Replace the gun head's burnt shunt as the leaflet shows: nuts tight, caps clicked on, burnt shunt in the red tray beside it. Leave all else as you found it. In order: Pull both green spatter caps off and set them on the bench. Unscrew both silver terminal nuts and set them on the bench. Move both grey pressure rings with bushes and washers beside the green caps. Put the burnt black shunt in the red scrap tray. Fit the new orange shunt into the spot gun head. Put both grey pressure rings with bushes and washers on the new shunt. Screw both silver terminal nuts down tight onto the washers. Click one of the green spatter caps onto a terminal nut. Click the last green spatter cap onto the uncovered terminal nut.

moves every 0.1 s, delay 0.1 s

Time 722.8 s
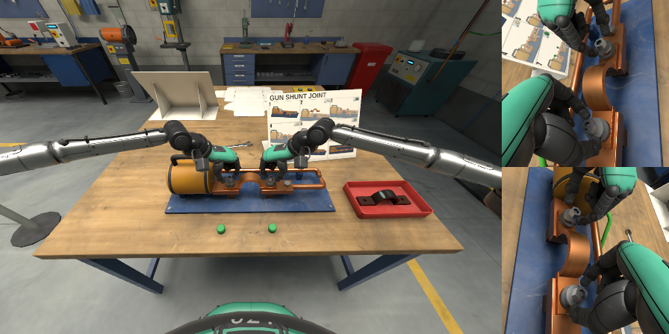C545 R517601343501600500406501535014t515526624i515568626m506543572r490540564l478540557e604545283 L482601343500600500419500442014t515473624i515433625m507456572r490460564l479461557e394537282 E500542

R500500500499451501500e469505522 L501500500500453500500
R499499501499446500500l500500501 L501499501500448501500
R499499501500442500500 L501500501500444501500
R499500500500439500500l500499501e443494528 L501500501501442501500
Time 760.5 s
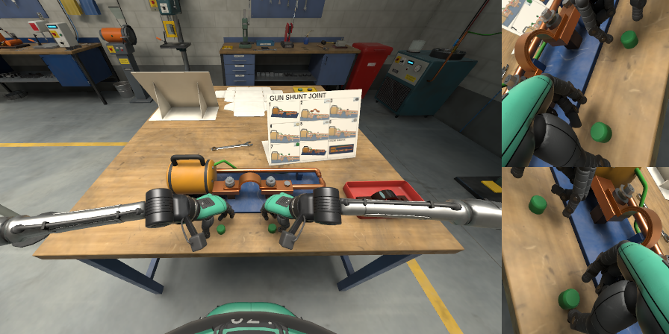C545 R517619310500600500429501570024t515520624i515574625m507543574r490540566l479539559e614547271 L476619311500600501430501429072t515503625i519402626m504429620r490459566l479461559e382550262 E500542

Lm502476501
Li502497499
hold
Lm500499500
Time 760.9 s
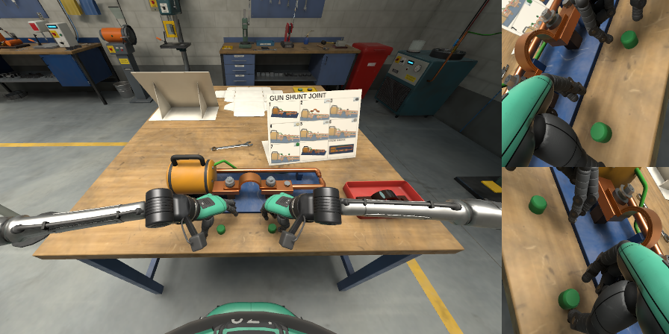C545 R517619310500600500429501570024t515520624i515574625m507543574r490540566l479539559e614547271 L476619311500600501430501429096t515512623i524394624m506394625r490459566l479461559e382550262 E500542

Rt500499501i500502501m500500501
Rt500491502i501510502m499501514
Rt500480501i504521501m498513534
Rt501473499i506523499m499543546
Rt501477497i506520497m501554534
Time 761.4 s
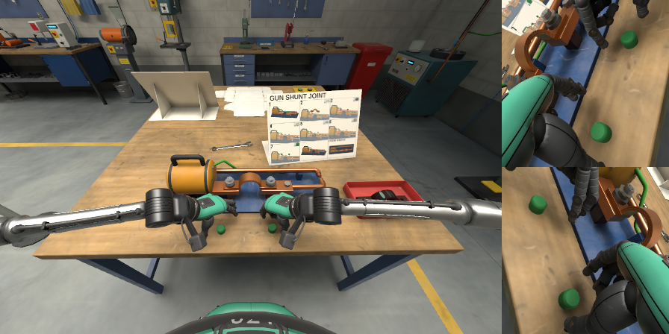C545 R517619310500600500429501570049t514506626i518590627m505549600r490540566l479539559e614547271 L476619311500600501430501429096t515512623i524394624m506394625r490459566l479461559e382550262 E500542

Ri505512497m502548515
Rm501526502
hold
hold
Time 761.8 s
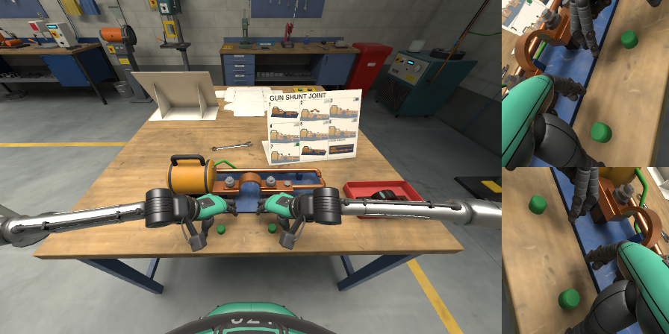C545 R517619310500600500429501570096t515488623i524606624m506604625r490540566l479539559e614547271 L476619311500600501430501429096t515512623i524394624m506394625r490459566l479461559e382550262 E500542

Rm500501500
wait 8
Rt500502500i500495501m500498500 Lt500494501i500504501m500502500
R500501500t500507501i500488501m500493500 L500501500t500488501i500511501m500507500
R500507500t499512501i500484501m500488500 L500507500t500485501i500515501m500512500
R500513499501500501500t499515501i500487500m500488500 L500513499499500500500t500487500i500513500m500512500
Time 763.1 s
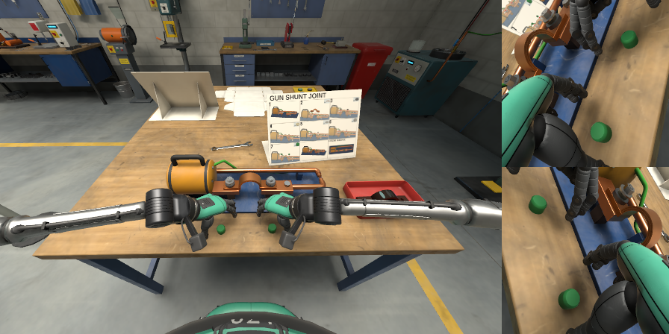C545 R517620310500600500429500570092t515492624i524597625m506601625r490540566l479539559e614547271 L476620312500600501430501429088t515503624i524403625m506398625r490459566l479461559e382550262 E500542

R500513499t500513500i500487500m500488500 L500513499t500488500i500512500m500512500
R500509499t500512500i500487500m500488500 L500509500t500486500i500512500m500512500
R500505500t500514500i500487500m500488500 L500506500t500491500i500512500m500512500
R500504500t500512500i500495500m500488500 L500504500t500494500i500505500m500512500
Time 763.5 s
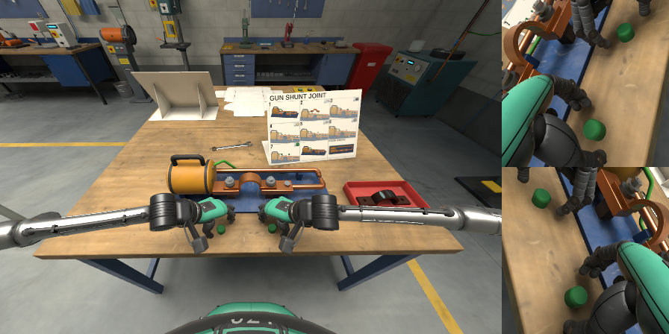C545 R517624310499600500429499570058t515509624i524580625m506585625r490540566l479539559e614550271 L476624311500600500430500429055t515487624i524419625m506414625r490459566l479461559e383552262 E500542

R500504500t501500500m500497500 L500504500t500497500i500505500m500507500
R500503500t501506499i500495499m500497499r500500499 L500503500m500505500
R501502500t501500500i500498500m500498500r500500501 Lt500497500m500503500
Rt500504500m500495500r500500501
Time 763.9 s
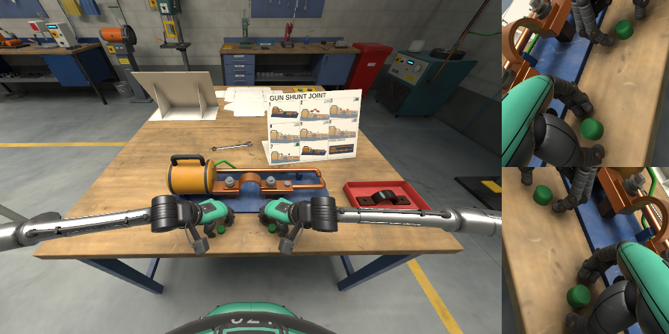C545 R517626310499600501429499570043t515517624i524574625m506578625r490540566l479539559e613551271 L476626311500600500430500429043t515483624i524425625m506424625r490459566l479461559e383553263 E500542

Rt500507499i500497500r500500499 Lt501488498i499506499m500507498r500500498l500500498
Rt501519496i499490498m500491497r500500497l500501498 Lt500498500i500501500m500502500r500501500l500501500
Rt500502500i500499500m500499500r500500499l500501500 Lt500501500i500499500m500499500l500500501
Rt499498502i500499501m500497501r500500501l500500501 Lt499500501i501503501m500503501r500500501
